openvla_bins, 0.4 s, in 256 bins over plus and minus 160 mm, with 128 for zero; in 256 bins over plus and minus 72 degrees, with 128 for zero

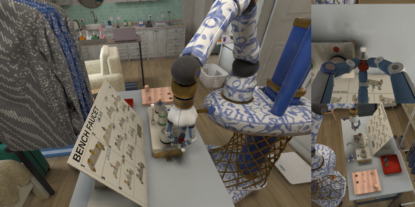R 88 124 533, 5 83 55, -41 52 -75, 17, tips 0 -16 146, 15 9 146, -14 8 146. Base. Camera 536, -4 -83 -56

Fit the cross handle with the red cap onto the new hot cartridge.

98 76 146 128 128 128 3 128 128 128 127 128 127 129 128 127 128 128 128
